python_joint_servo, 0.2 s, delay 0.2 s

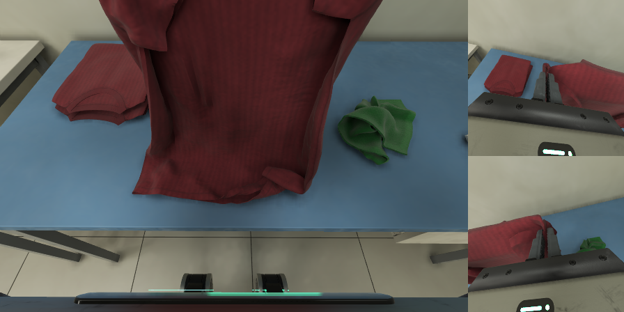R joints 146 51 -99 123 -101 81 74, 442 -176 1286, 88 0 -47, -1 -100 0, 8. L joints 143 50 -97 123 -102 80 73, 446 165 1285, 88 -2 -47, -2 -100 0, 4. Torso joints 401. Base. Head 0 56. Camera 111 0 1262, 56 0 -83, 0 -100 0
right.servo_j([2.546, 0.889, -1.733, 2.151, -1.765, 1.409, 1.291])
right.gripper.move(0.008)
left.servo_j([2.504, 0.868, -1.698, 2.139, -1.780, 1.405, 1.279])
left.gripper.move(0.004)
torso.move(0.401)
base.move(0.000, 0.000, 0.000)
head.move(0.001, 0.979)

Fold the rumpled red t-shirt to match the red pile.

right.servo_j([2.550, 0.891, -1.731, 2.157, -1.762, 1.418, 1.296])
right.gripper.move(0.005)
left.servo_j([2.508, 0.870, -1.698, 2.143, -1.779, 1.413, 1.280])
left.gripper.move(0.000)
base.move(-0.019, 0.000, 0.000)
